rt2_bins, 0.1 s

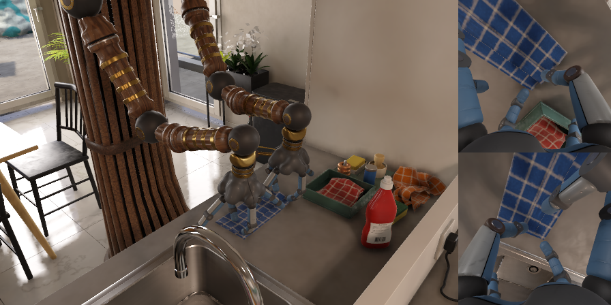R 684 -255 948, -7 1 -100, 90 -43 -6, 41, tips 0 -31 179, 145 0 159, 0 30 179, -144 0 159. L 707 -41 948, -12 1 -99, -97 19 12, 40, tips 0 30 179, 145 0 159, 0 -30 179, -142 0 161. Base. Camera 1223 -991 1686, -54 69 -48, 80 60 -3

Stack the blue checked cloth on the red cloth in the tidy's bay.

0 129 128 128 128 128 128 202 128 128 128 128 128 128 128 128 128 128 128 128 129 128 128 128 128 128 202 128 128 128 128 128 128 128 128 128 129 128 129 128 128 128
